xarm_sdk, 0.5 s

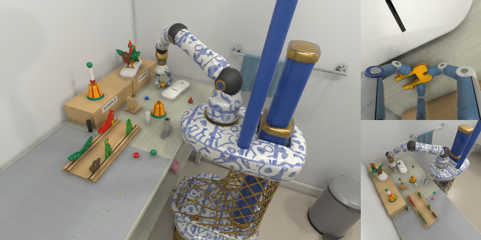R 524 -373 15, 0 -1 -100, 90 43 0, 38, tips 0 -29 133, 21 12 132, -23 14 133. Base. Camera -36 857 766, 25 -75 -61, -93 -36 6
arm.set_servo_cartesian([523.7, -372.8, 14.6, -179.8, 0.2, 115.6])
arm.set_gripper_position(225)
arm.move_thumb(0.0, -29.0, 133.0)
arm.move_index(21.2, 12.2, 132.1)
arm.move_middle(-22.9, 14.2, 132.6)
base.move(0.0, 0.0, 0.0)

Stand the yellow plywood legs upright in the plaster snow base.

arm.set_servo_cartesian([523.7, -372.8, 28.7, -179.7, 0.2, 115.7])
arm.set_gripper_position(136)
arm.move_thumb(0.0, -24.0, 130.4)
arm.move_index(17.2, 11.2, 131.1)
arm.move_middle(-17.8, 9.3, 129.6)
base.move(0.0, 0.1, 0.0)
